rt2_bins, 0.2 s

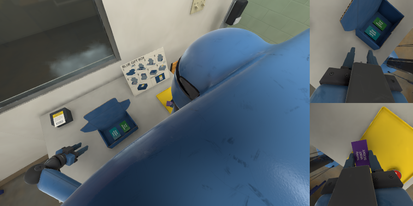R 250 -475 87, 30 22 -93, 52 -85 -4, 43. L 459 174 191, 20 -56 -80, -94 -34 1, 39. Base. Head -49 62. Camera 72 -49 922, 31 -35 -88, -75 -66 0

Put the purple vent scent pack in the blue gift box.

0 151 144 148 131 139 120 163 128 128 128 128 128 128 150 128 128 128 128 128
